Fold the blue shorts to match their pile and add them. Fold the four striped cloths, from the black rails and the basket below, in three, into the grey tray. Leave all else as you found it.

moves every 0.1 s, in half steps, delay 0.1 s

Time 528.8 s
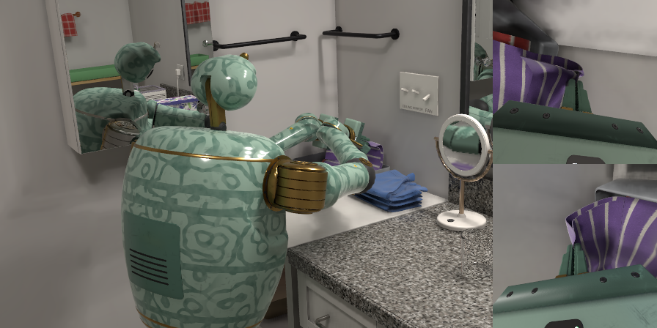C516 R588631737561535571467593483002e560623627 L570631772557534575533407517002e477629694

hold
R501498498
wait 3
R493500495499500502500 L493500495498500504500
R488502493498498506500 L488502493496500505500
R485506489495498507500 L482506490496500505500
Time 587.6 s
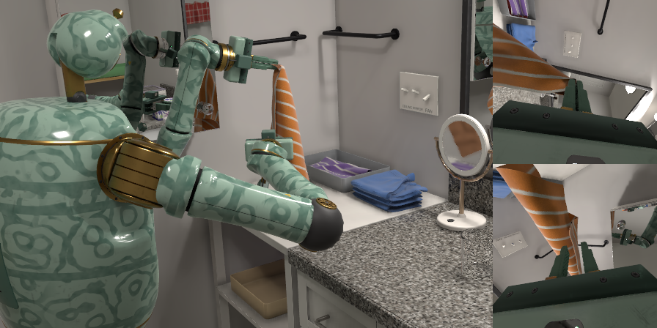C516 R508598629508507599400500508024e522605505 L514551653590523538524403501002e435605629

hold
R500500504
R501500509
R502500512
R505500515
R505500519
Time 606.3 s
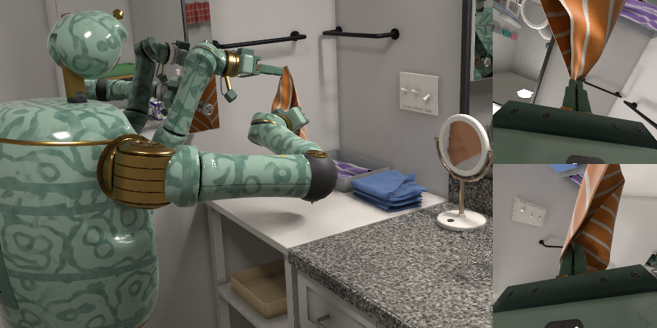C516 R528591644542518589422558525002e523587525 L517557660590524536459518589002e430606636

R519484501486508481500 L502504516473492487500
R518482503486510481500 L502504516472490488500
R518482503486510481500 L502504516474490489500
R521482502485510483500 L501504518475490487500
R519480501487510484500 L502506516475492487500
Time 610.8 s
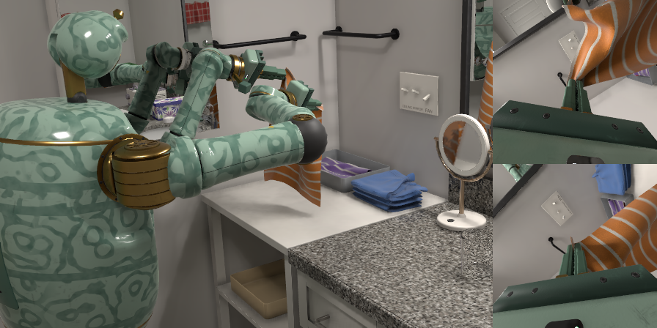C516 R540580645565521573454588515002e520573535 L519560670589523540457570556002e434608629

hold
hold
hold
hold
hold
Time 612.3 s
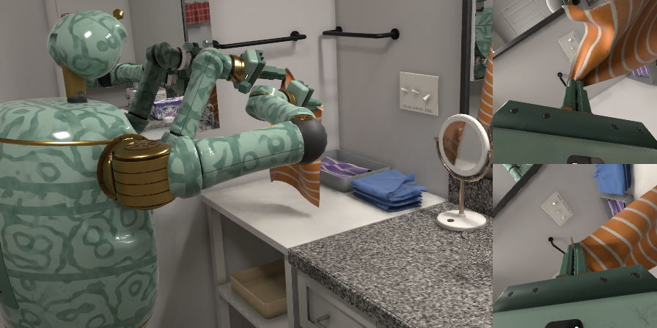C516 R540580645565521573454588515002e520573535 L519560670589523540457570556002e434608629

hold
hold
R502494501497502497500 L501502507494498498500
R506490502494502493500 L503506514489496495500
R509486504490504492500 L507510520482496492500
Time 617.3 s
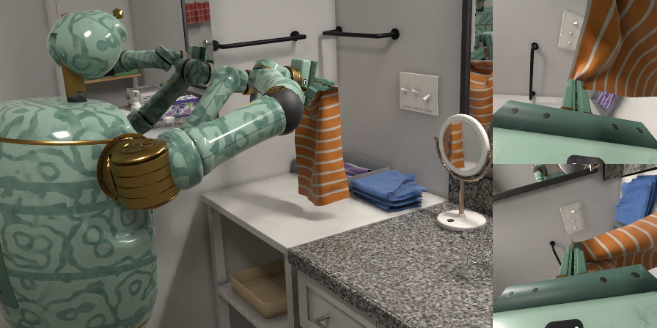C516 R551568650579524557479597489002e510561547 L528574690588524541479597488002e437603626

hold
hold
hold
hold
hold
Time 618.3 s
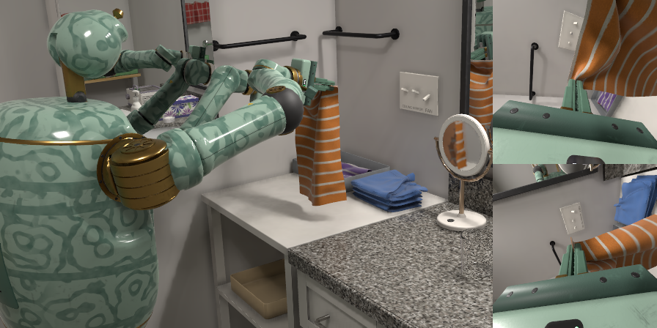C516 R551568650579524557479597489002e510561547 L528574690588524541479597488002e437603626

hold
hold
hold
hold
hold
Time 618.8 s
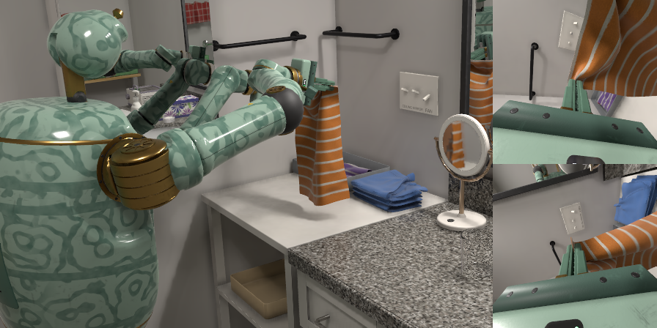C516 R551568650579524557479597489002e510561547 L528574690588524541479597488002e437603626

R500498496498502499500
R500498494497506501500
R502498494497508501500 L501498498499500502500
R503500493496510500500 L500498500497500503500
R504500491496512500500 L498498499497500503500
R504498491496512500500
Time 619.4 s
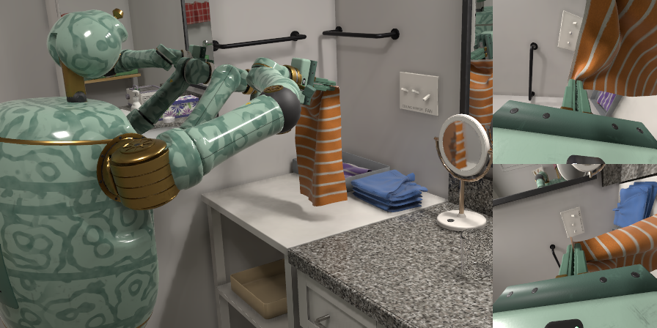C516 R551569649582526551478597487002e509561549 L528574690588526541478597487002e437602627

R501498492496510500500 L498498499499500502500
R500498496497508501500
hold
hold
L499498497
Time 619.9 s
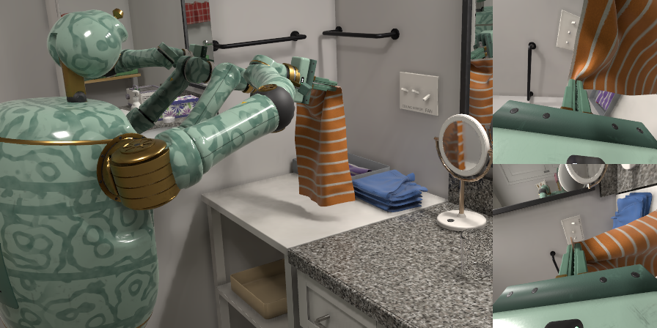C516 R552568648585528544476596487002e506560552 L528574690587527540476596486002e438602627

hold
hold
hold
hold
hold
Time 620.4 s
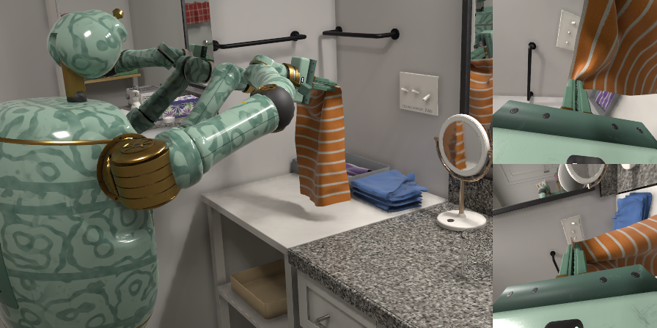C516 R552568648586528544476596487002e506560552 L528574690587527540476596486002e438602627

hold
hold
hold
hold
hold
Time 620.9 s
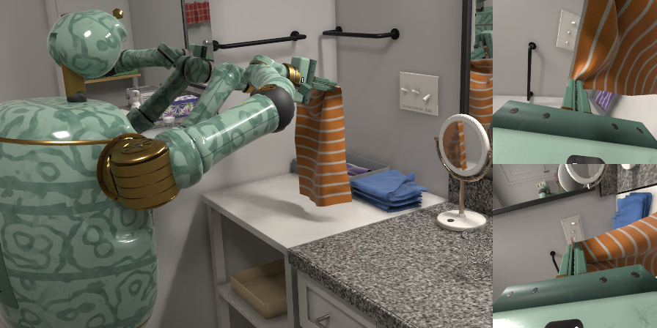C516 R552568648586528544476596487002e506560552 L528574690587527540476596486002e438602627

hold
hold
hold
hold
hold
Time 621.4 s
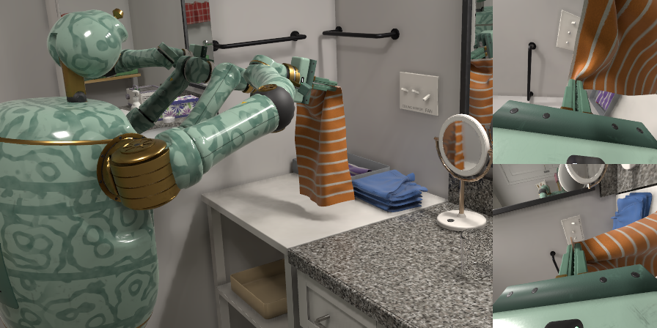C516 R552568648586528544476596487002e506560552 L528574690587527540476596486002e438602627

R501500498 L498498499499500502500
R502500496
R500502494499500502500 L500498500499500502500
R500504494498500504500 L500498500499500502500
R502504494 L498496499499500502500
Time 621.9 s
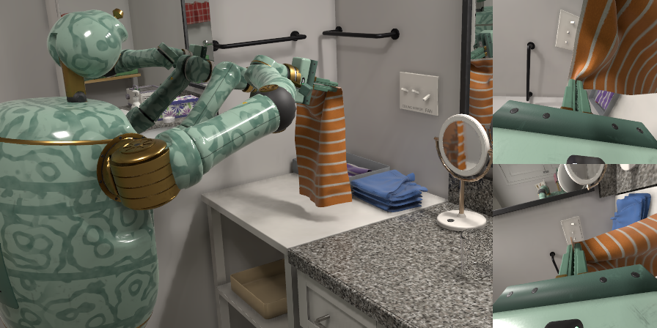C516 R552569647585529544475596486002e507560551 L528574690587529540475596486002e438601627

R502504494497500501500 L498496499497500503500
R500502496497500501500 L498498499
R500500496499500502500
hold
hold
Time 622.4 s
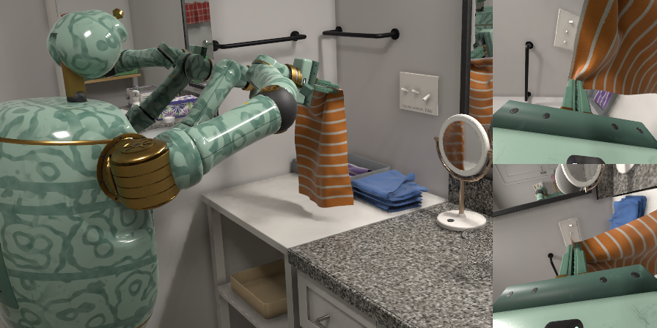C516 R553570646585531543473595485002e508561550 L528574690586531540473595484002e438600627

R500500500
hold
hold
hold
hold
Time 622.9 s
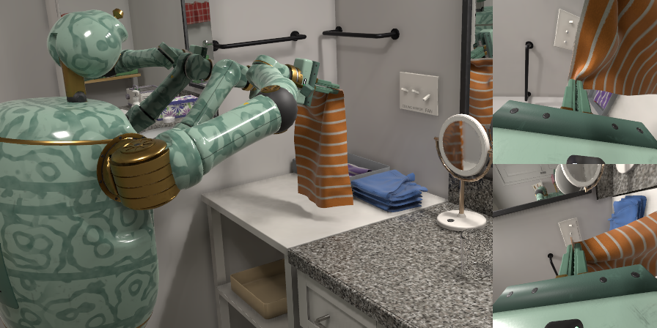C516 R553570646585531543473595485002e508561550 L528574690586531540473595484002e438600627

hold
hold
hold
hold
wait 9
B502499500
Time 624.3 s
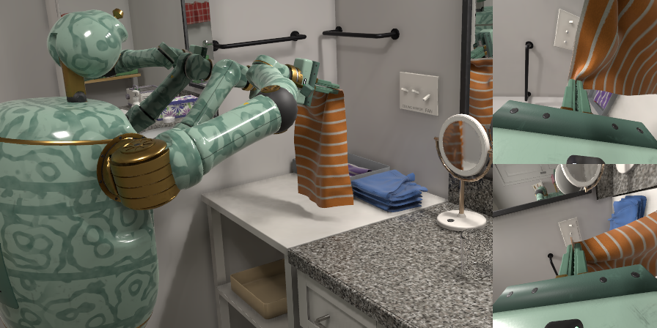C516 R553570646585531543473595485002e508561550 L528574690586531540473595484002e438600627

B506498501
B509497501
B512496501
B515496502
B517495502
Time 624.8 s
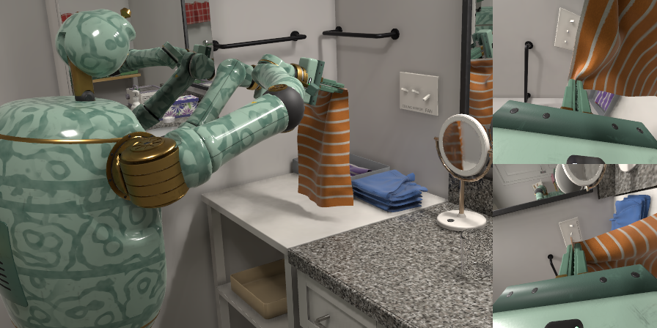C516 R557570648585531544473595485002e511561552 L532574692586531540473595484002e442600629

B519494502
B520494503
B519494503
B518494502
B517495502
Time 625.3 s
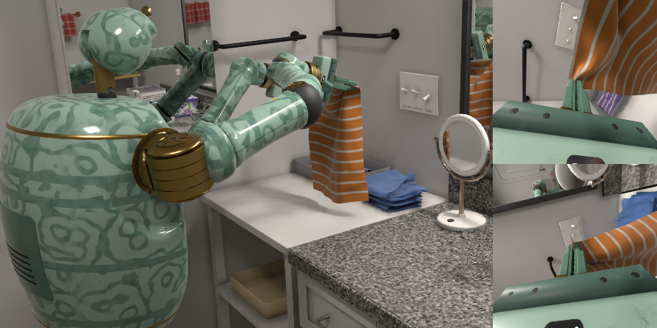C516 R566570654584531545473595485002e521561557 L541574698586531541474595484002e450600633

B515496502
B512496501
B509497501
B506498501
hold
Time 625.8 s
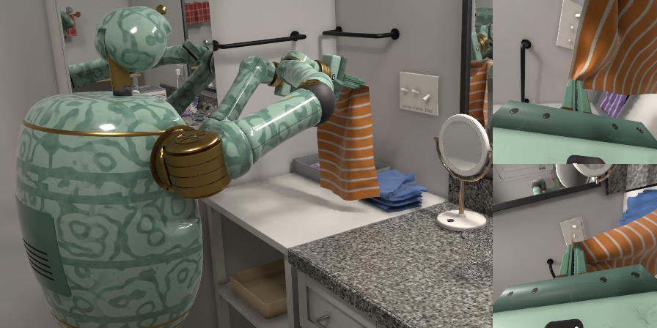C516 R572570658584531545473595485002e528561561 L546574701586531541474595484002e457600637

hold
hold
hold
hold
hold
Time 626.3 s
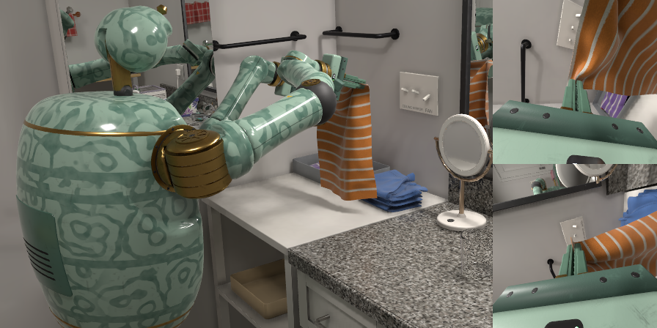C516 R572570658584531545473595485002e528561561 L546574702586531541474595484002e458600637

hold
hold
hold
hold
hold
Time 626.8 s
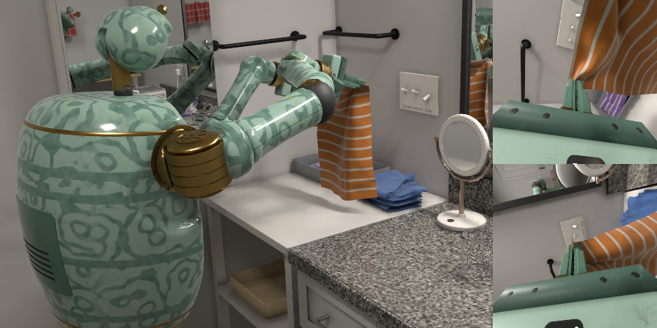C516 R572570658584531545473595485002e528561561 L546574702586531541474595484002e458600637

hold
hold
R506506496 L507502499
R516516494 L516508498501502498500
R521526491503498499500 L520516498
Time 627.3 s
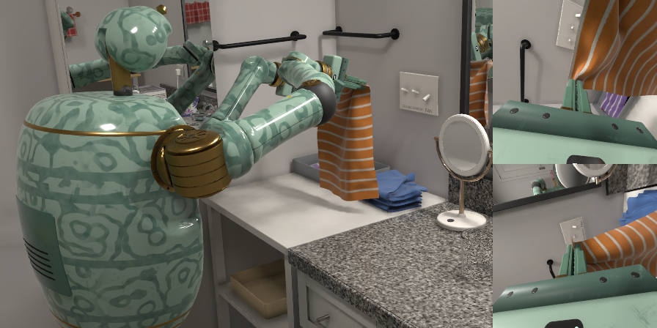C516 R573571657584531545473595485002e529561561 L547574701586531541474595484002e458599637

R517534490 L519524497503502499500
R506538492501498498500 L507532494
R492540492500498500500 L493538491
R474530485498500504500 L476530486498500504500
R459522474497500507500 L461520479495500507500e487538490
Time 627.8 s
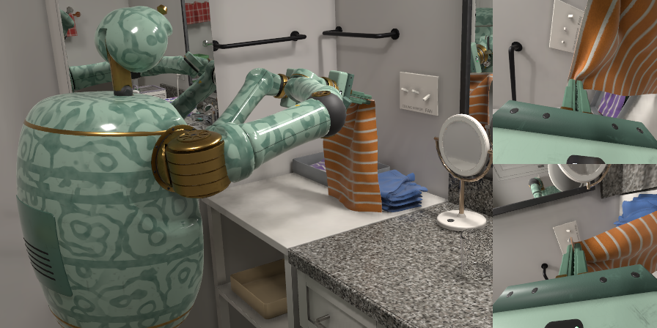C516 R575581655583530547474595485002e533566558 L549583700586530541474595485002e457603636

R455522473494500508500 L458522476494500508500e479540498
R458528476494502508500 L461528479494500508500
R461532479494502508500e505506493 L465532481494502508500
R464534478494500508500e506504492 L465534481496500509500
R464534478495500507500 L465534481496500509500e480534492
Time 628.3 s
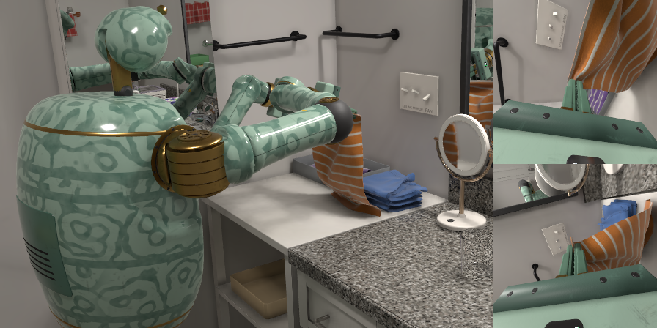C516 R563589649581538545467593482002e536569554 L539590694584538539467593481002e453614632

R462534478495500507500 L465534481495500507500e473536502
R463534480495500507500 L465536481495500507500e476534496
R465534481497502507500 L465534481497500507500
R464534478497502507500 L465534479497500507500
R464534478495500507500 L465536481495500507500
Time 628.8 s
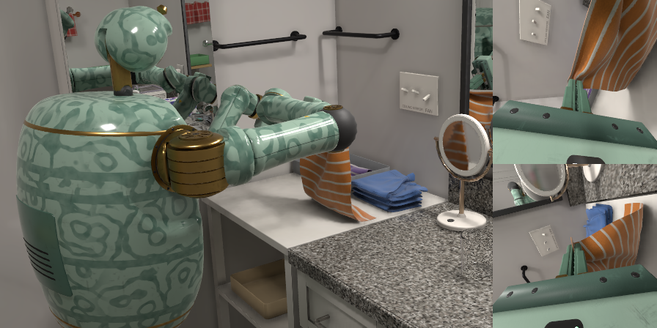C516 R553599643578544544461590479002e537573552 L530600689581544538461590478002e447623630

R465536479495500507500 L466536484495500507500
R465536481495500507500 L466536482495500507500
R465536479495500507500 L466536482497500507500
R465536479497500507500 L466536482497500507500
R465538481497500507500 L466538482496500509500e471526492
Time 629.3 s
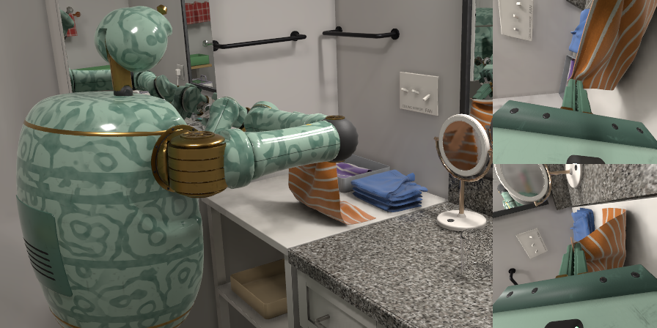C516 R544609638575551542456586475002e537578552 L521610684579550536456586475002e442631624

R466538482495500507500 L466538482495500507500e462528504
R468536482495500507500 L468536484495500507500e467524497
R470532483498502506500 L472534484495500507500e477520488
R476526486498502504500 L478526486498500506500
R485520489497500503500 L484518491
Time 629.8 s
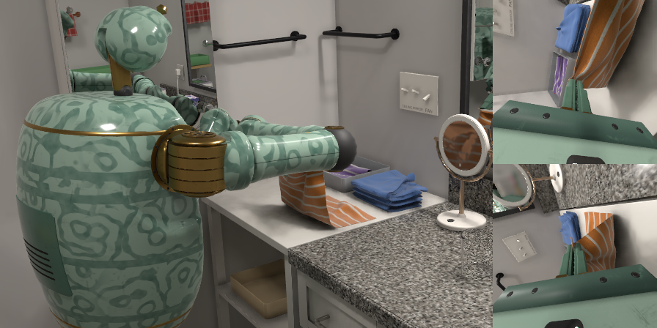C516 R535619633572556540451583473002e537583552 L512620679576556534451583472002e434637621

R492510494 L491510496499500502500
hold
hold
R500498500
hold
hold
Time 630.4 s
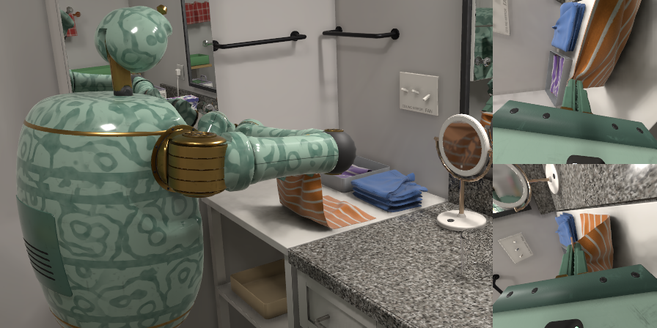C516 R533621632572557540450582472002e536585552 L511622679575557534450582472002e432639620

hold
R500498500
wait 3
R495508496498500504500 L493510495498500504500
R488520493498500506500 L488522493498500506500
R480532490497500507500e497508501 L482532490495500507500
R475540487494500508500 L475538487494500508500
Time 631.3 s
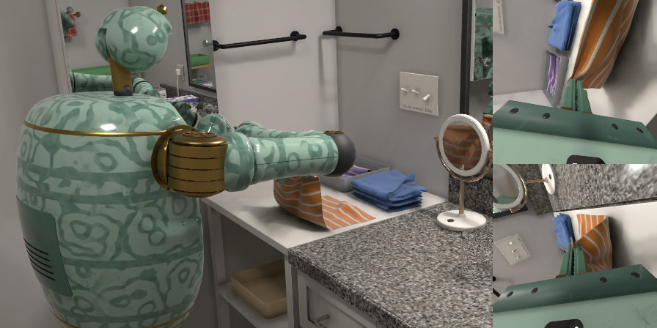C516 R532624631570559539448580471002e536586552 L509625678573559533448580471002e431640619

R470544483494500510500 L469544485495500511500
R468546482493500512500 L468546482495500513500
R466544482493500512500 L466546482493500512500
R465544481495500513500 L465544481493500512500
R465542481495500513500 L465542481493500512500
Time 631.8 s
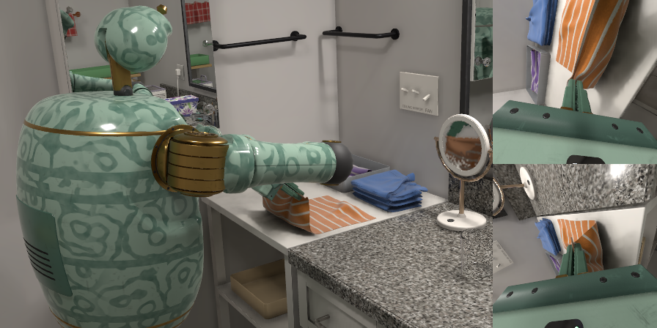C516 R524636627564568535440573467002e535591552 L501638673567568529440573467002e426644613

R465542481494500510500 L465540481493500512500
R463540480494500510500 L463540480493500512500
R463538480493500512500 L463538480493500512500
R461538479493500512500 L461536479495500513500e474512485
R461538479493500512500 L461534479495500511500e465514496
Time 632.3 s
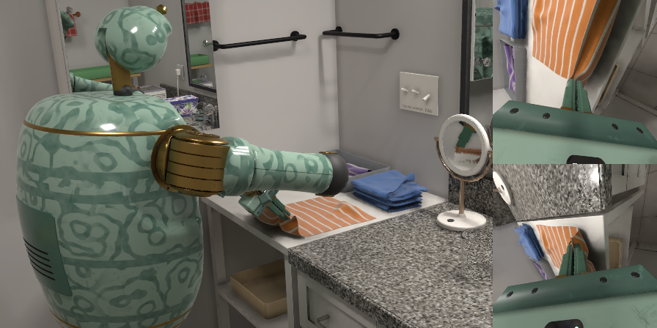C516 R514648622556577531433564463002e533597553 L491649668559577525433564462002e421647607

R459536479492500514500 L459532479493500512500e462512502
R457534478492500514500 L459532479492500514500e474508496
R459530479492500514500 L461528479491500516500e486504486
R464528478492500514500 L463524480491500516500e494502484
R470520483493500512500 L468518482493500512500e491502490
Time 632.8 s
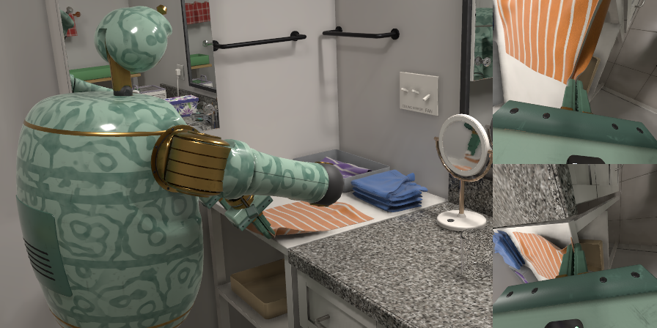C516 R503657616546585525426552459002e530602553 L480657662549585520426552458002e413650605

R476514486496500509500 L476512486494500508500e489504495
R486508492498500506500 L488506493
L496502498
hold
hold
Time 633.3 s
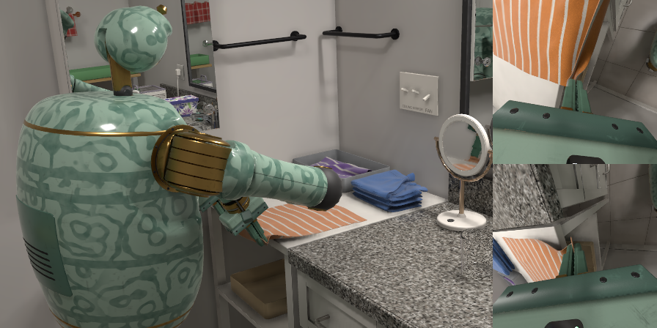C516 R499660614541588523423547457002e529604553 L476660660544588517423547457002e411650604

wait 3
L500500500
hold
hold
R500498500500500500510 L500500500500500500510
R498498499500500500508 L500500500500500500508
hold
L501498498
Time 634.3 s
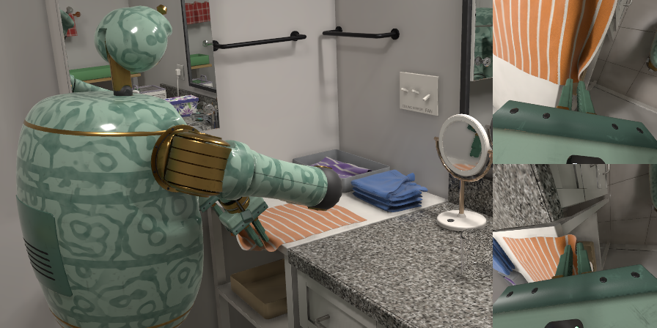C516 R498660614541588523423547457010e529604553 L476660660544588517423547457010e411650604

R500500500500500500508 L501498498500500500508
hold
hold
hold
L498498499
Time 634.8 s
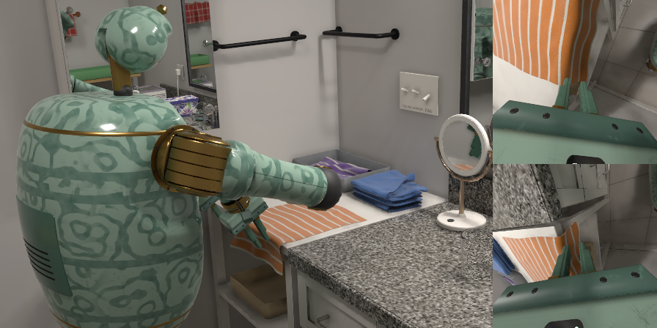C516 R499660614541588523423547457018e529604553 L476660660544588517423547457018e411650604

R499494497 L498494499
R497486497500500500503 L496488498
R494480498 L493480497500500500503
R491476496 L493474495500500500504e509498504
R492472494 L493472495e508498508
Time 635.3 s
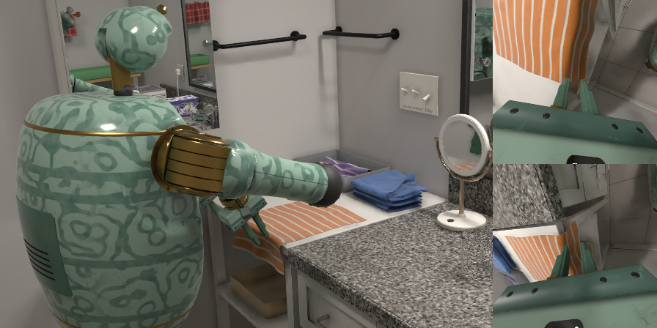C516 R498657613541588523423547457021e529603553 L475657660545588517423547457022e412650603

R492470494 L491472496e510498508
R492470494 L492472494e514496504
R492472494500500500503 L492472494e512496507
R493480495 L493478497500500500503e507496509
R494486498 L496486498e502498510
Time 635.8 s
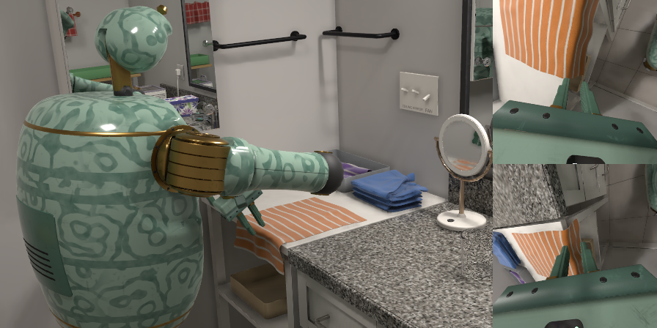C516 R495649612541588523423547457024e530597556 L473649658545588517423547457025e415649605

L498492499e502498505
Le502498501
hold
hold
hold
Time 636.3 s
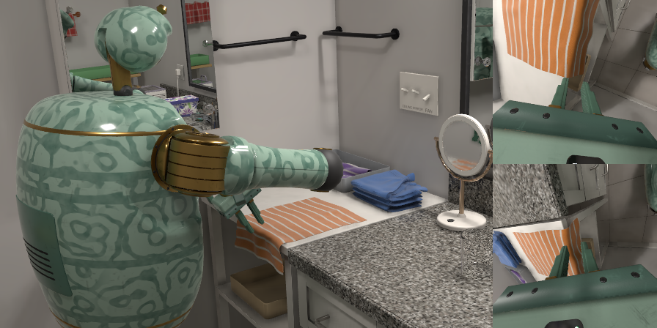C516 R495648612541588523423547457024e530595556 L472648658544588517423547457025e415649606

R500498500
hold
hold
hold
hold
R502498501 L504500500504506502500
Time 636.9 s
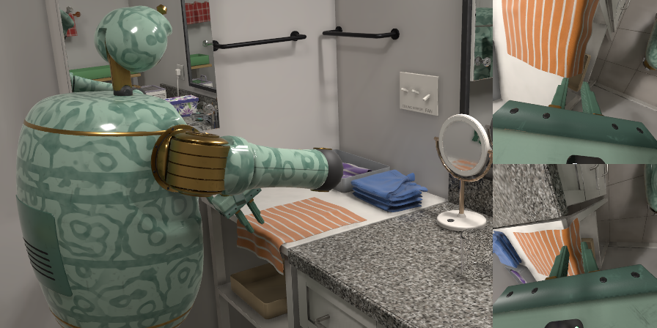C516 R495648612541588523423547457024e530595556 L472648658544588517423547457025e415649606

R506498502499498502503 L508500501507512505500
R508498506500498504500 L513500505510518506500
R510500506501498507500 L517500507515524506503
R512498507501498507500 L519500506516528509500
R512498507500498506500 L519500506516530509500
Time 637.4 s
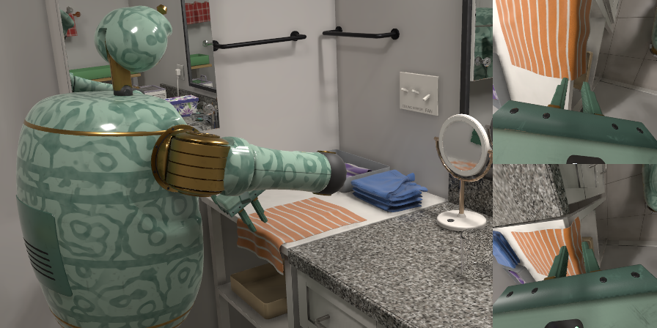C516 R497648613537590524422544456027e531596554 L476648660542589519415546474028e414649611

R511498509500498506500 L518498508518530508500
R511498509501498507503 L518500508518530508500
R510500508501498507500 L516500504516530509500
R512500507501498507500 L514498504516530509503
R510498508501500507500 L514500504516530509500
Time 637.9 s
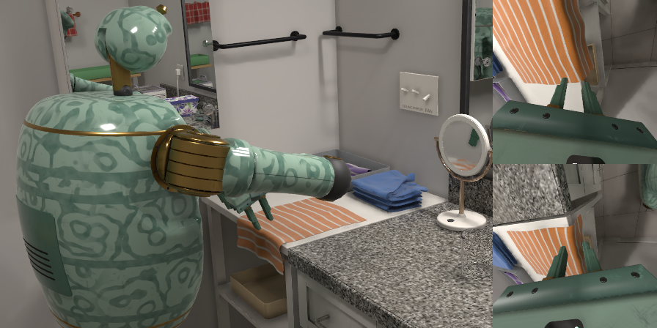C516 R500648616531592524420539455030e533598551 L481648661540589521408539507028e412647620

R510498508500500506500 L512500503514532508504
R510500508500498504500 L510500502511534509500
R510500508502498505503 L508500501510534508500
R508502508501500507500 L508500501511532509500
R508502508501500507503 L508500501511532509500
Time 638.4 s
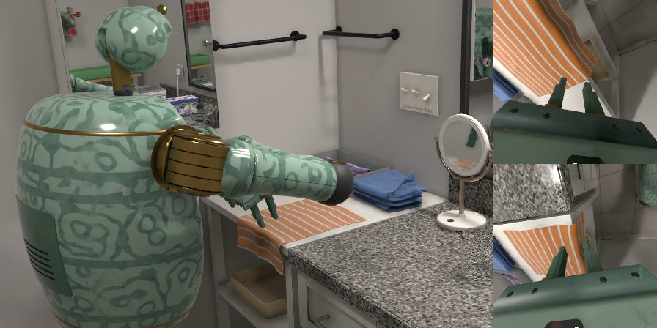C516 R503648618525594525418534454033e534600548 L484649662539590520413529539032e411645627

R508500508501498507500 L508502501511534509503
R508500508501498507500 L506500500510534508500
R508502508 L506502500510532508500
R508502508500500504500 L506502500511532509500
R508502508501498507500 L506500500511532509500
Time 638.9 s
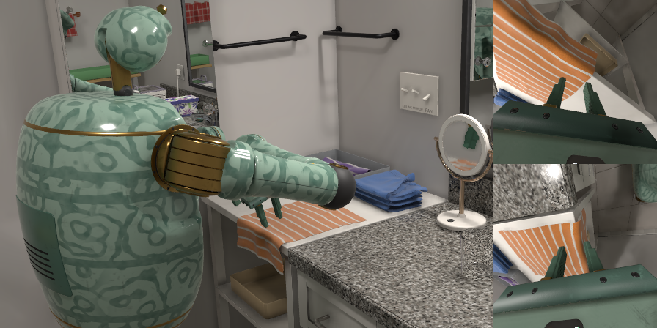C516 R505649620519595526416530454034e535601546 L486650663536592518427516567035e410643633

R508500508501498507503 L506500500511532509500
R508500508501498507500 L506500500511534509503
R506502507501500507504 L504502500511534509500
R505502509501500507500 L504502500510532508500
R506502507500498504505 L506500500510532508500
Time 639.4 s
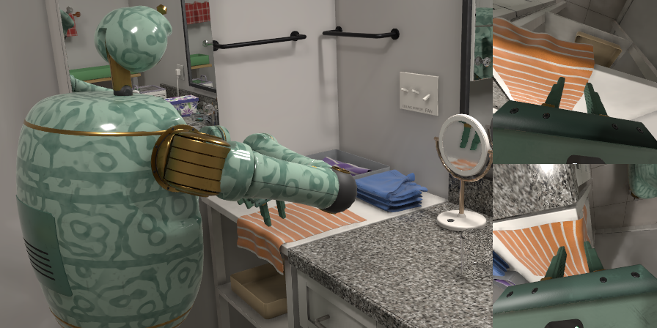C516 R507649622512596527415524453034e535603545 L488650663533593517451502587038e411640638

R506502507500498504500 L506502500511534509500
R506502507501500507500 L504502500511532509500
R506502507501500507500 L504500500510532508503
R504502506502498505500 L504502500509532510500
R504502506500498504500 L504502502509532510500
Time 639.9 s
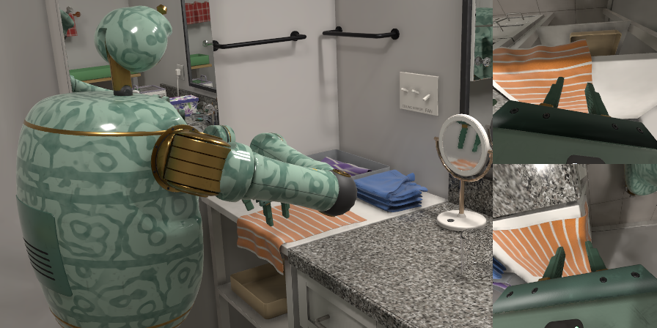C516 R509650625506596527414519452039e535604544 L489651663530594516481489598041e411637643

R504502506500500504500 L504502500508534512500
R504502506500500504500 L504502500506534511500
R504502506500500504503 L504502500506532511500
R504502506500500506500 L503502499507532514500e516492504
R504504506501500507500 L503502499507532514500
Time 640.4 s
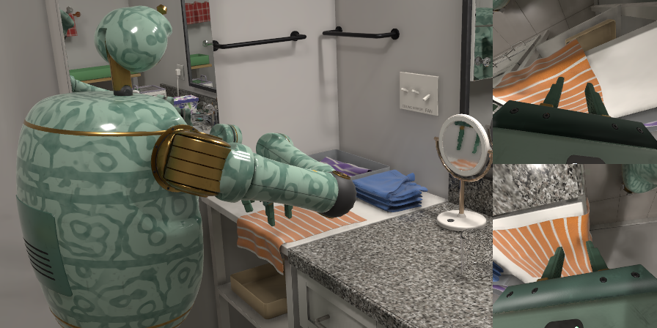C516 R510651626502596527414515452042e535605544 L490652664523596514514482597041e414634646

R504504506502500505500 L504502500506532511500
R502502505500500504500 L504502500506532511500
R501502507500500504500 L503504499505532513500
R502504505500500504500 L503502499505532513500
R502506505500500504500 L504502500508534512500
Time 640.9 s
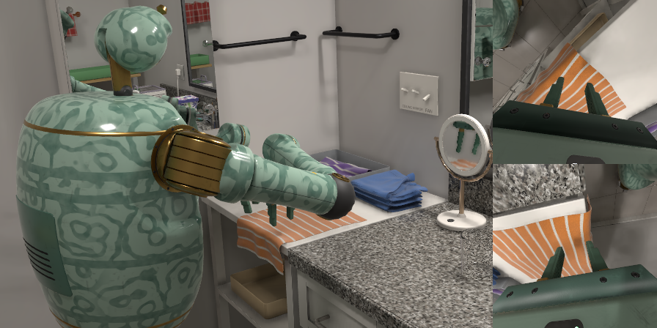C516 R511652628497596528413511452042e534606544 L491653664515598514546481587041e418631648

R502506505500500504500 L504504500506534511503e506482518
R503506503502498505500 L504506502506532511500
R503508503501498507500 L503506503507532514500
R505510504500500506500 L504506500505532515500
R504510506500500506500 L504506500503530514500
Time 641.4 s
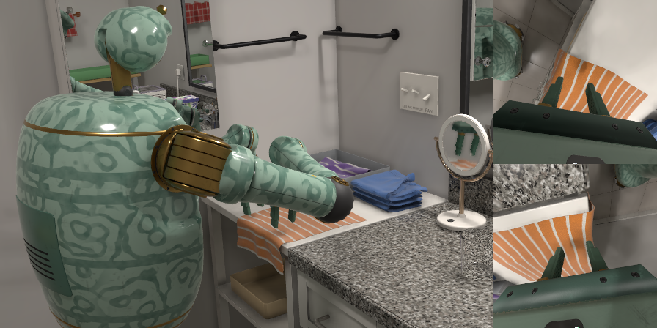C516 R512655630491596528413506451042e533608544 L493654664507598516573484567044e420627651

R503514503500500506500 L503512499498526516500e517482507
R502518501500500506500 L503518499494522519500e521474513
R502516501500500506500 L503516499495516517500
R501512503 L501512498495510511500
R500506500 L500506500498506506500
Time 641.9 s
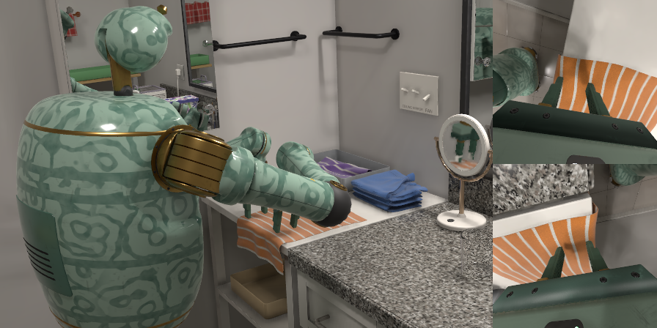C516 R513659631485595527413500451042e532610544 L494658664495599513586498550044e426622652

R498500499500500500500
hold
hold
R501502498
L498502499
R500504500 L498504499
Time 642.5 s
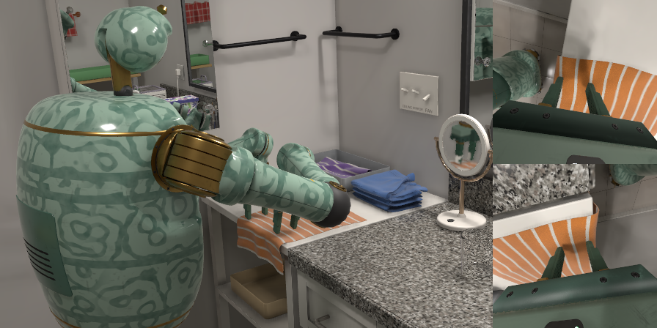C516 R513659631485595527413500451042e532610544 L494659664493599512587500549044e427622652

R500506500 L500506500
R498508499 L501506498
R498508499 L501506498
R498506499 L500504500
L498502499
